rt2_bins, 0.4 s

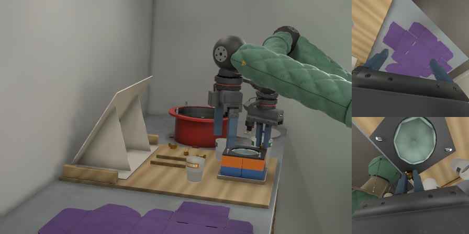R 575 -196 112, 0 0 -100, 67 -74 0, 15. L 825 197 233, 0 0 -100, 0 100 0, 110. Base. Camera 1236 1571 576, -20 -96 -21, -98 19 7

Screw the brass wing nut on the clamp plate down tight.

0 128 128 128 128 129 129 190 128 128 128 128 128 128 0 128 128 128
